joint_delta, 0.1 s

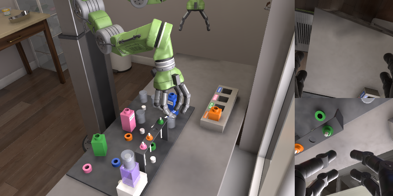R joints 31 -5 51 70 136 123 52, 501 -459 929, 23 -17 -96, 59 81 0, 21, tips 19 -19 146, 18 18 146, -18 18 146, -18 -18 146. L joints 13 -34 81 67 129 150 -61, 427 232 945, 3 -17 -99, 99 17 0, 126, tips 18 74 147, 18 -74 147, -18 -74 147, -18 74 147. Torso joints 745. Base. Camera 662 -1070 1453, -31 74 -59, 94 34 -6

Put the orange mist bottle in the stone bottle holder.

R578486516512534495397499t500499501i500500501m500500501r500500501 L500500500500500500500500 B500500500
